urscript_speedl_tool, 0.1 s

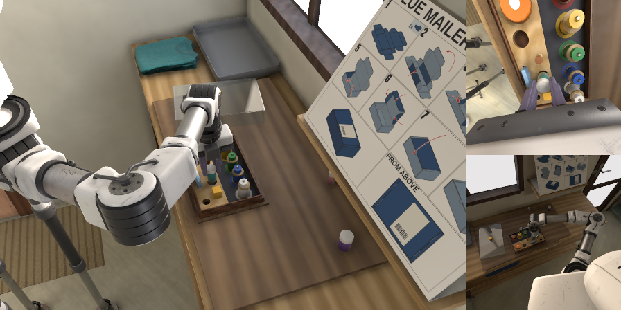R -78 794 738, 1 100 1, 95 -1 31, 24. Base. Camera 877, -2 71 70, 100 3 0

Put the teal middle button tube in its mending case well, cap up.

speedl(in_tool([0.004, -0.003, 0.029, 0.00, 0.00, 0.00]), a=5)
rq_move(208)
set_base([0.000, 0.000, 0.00])
